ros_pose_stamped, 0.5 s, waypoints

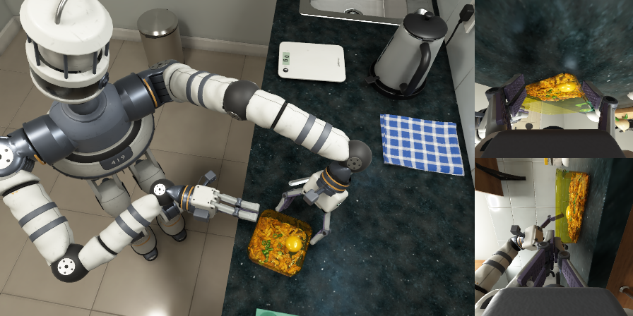R 451 201 960, 76 65 1, 0 1 -100, 0. L 533 284 938, 3 -54 -84, 100 5 0, 100. Camera 693 -20 1766, -42 30 -86, 58 81 0
right_pose: {position: {x: 0.4509, y: 0.2006, z: 0.9603}, orientation: {x: -0.640, y: 0.296, z: -0.295, w: 0.645}}
right_gripper: {position: 0.0000}
left_pose: {position: {x: 0.5332, y: 0.2843, z: 0.9377}, orientation: {x: 0.660, y: 0.697, z: -0.193, w: 0.203}}
left_gripper: {position: 0.1000}

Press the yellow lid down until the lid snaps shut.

right_pose: {position: {x: 0.4451, y: 0.1976, z: 0.9840}, orientation: {x: -0.641, y: 0.295, z: -0.295, w: 0.645}}
left_pose: {position: {x: 0.5331, y: 0.2845, z: 0.9381}, orientation: {x: 0.660, y: 0.697, z: -0.194, w: 0.205}}
